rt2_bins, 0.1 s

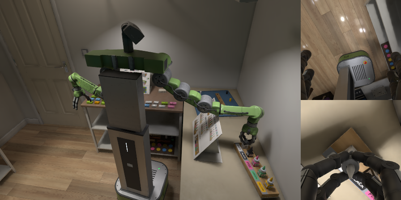R 90 -796 98, 0 1 -100, -32 -95 -1, 3, tips 19 -9 145, 18 9 145, -18 7 144, -18 -8 145. L 76 543 187, 0 0 -100, 96 -30 0, 126, tips 18 74 147, 18 -74 147, -18 -74 147, -18 74 147. Base. Camera -986 -529 1061, 78 31 -54, 34 -94 -5

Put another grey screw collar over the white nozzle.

0 128 128 128 128 128 128 208 128 127 128 128 129 128 128 130 128 128 127 128 128 128 128 128 128 128 0 128 128 128 128 128 128 128 128 128 128 128 128 128 128 128
